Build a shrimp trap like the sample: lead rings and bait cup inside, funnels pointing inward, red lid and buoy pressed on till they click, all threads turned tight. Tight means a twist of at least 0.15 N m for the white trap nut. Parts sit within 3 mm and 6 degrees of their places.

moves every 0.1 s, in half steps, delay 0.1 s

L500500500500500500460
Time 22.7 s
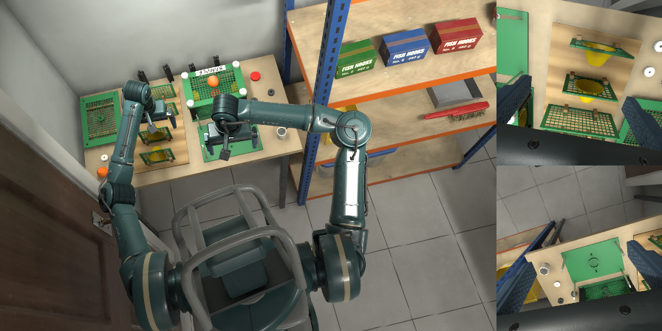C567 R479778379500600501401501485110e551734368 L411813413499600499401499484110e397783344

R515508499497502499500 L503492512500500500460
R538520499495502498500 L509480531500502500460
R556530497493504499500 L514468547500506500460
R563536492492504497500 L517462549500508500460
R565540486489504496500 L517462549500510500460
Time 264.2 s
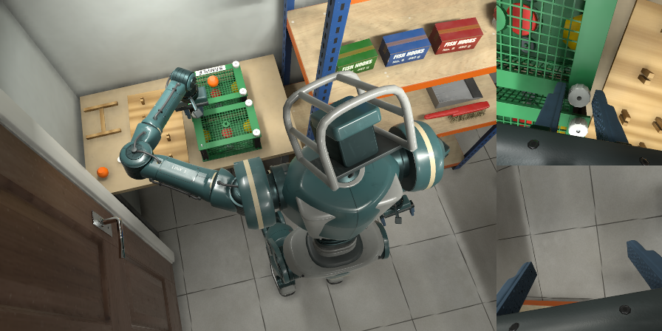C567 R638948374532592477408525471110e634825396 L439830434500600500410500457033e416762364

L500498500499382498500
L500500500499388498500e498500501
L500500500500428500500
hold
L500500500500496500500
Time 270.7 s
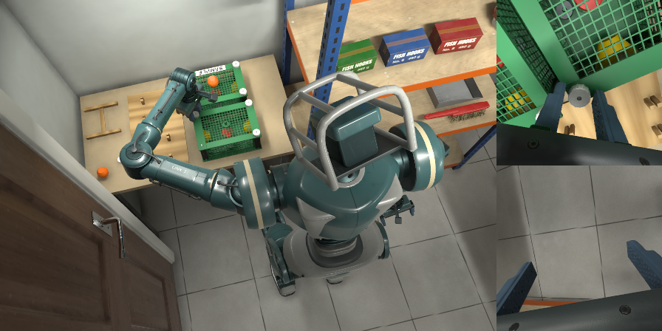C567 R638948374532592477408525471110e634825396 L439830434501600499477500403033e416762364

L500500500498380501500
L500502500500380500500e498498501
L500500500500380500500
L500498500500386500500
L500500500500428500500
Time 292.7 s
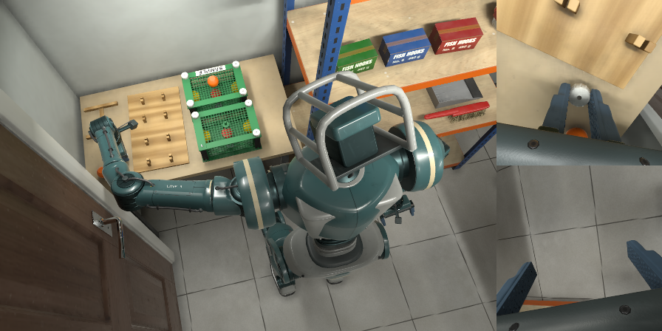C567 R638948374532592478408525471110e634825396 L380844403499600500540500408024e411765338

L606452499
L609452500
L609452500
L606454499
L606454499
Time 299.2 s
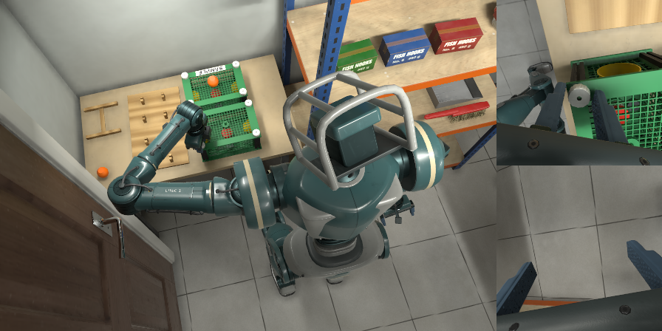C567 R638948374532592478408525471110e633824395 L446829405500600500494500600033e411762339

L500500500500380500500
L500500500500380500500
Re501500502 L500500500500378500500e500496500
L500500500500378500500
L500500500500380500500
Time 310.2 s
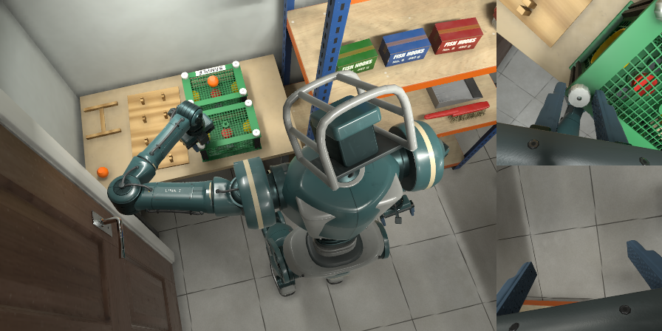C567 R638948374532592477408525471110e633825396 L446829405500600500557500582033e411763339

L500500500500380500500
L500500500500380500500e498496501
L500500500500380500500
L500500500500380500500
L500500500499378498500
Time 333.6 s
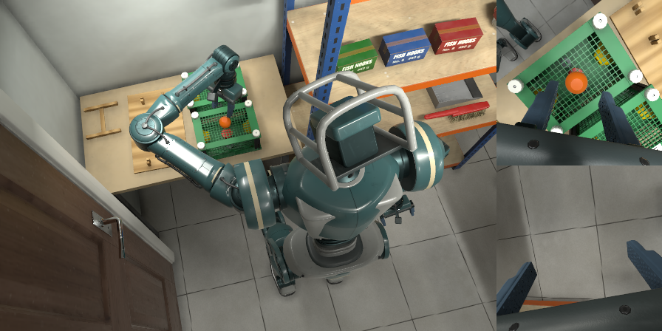C567 R638948374532592477408525471110e634825396 L465803424485597480419500559050e424751379

hold
hold
hold
hold
hold
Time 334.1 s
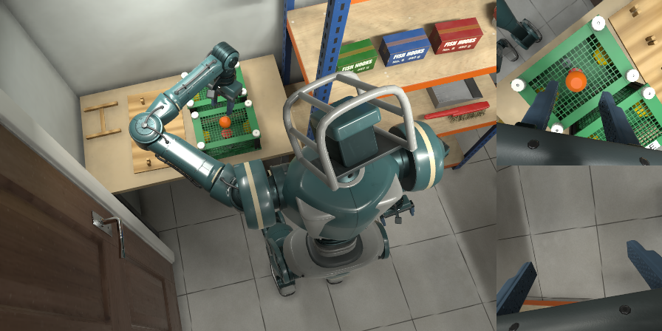C567 R638948374532592477408525471110e634825396 L465802424485597480419500559050e424751379

L500502500
hold
hold
hold
hold
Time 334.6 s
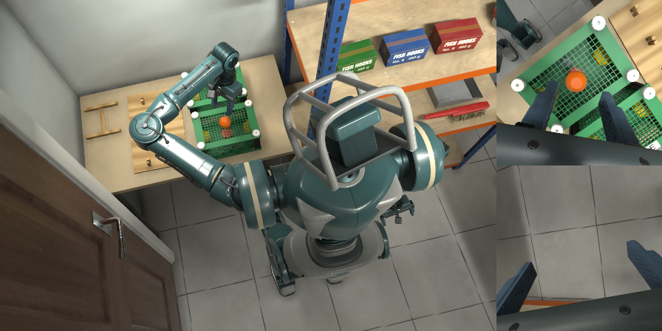C567 R638948374532592477408525471110e634825396 L465802424485597480419500559050e424751379

done
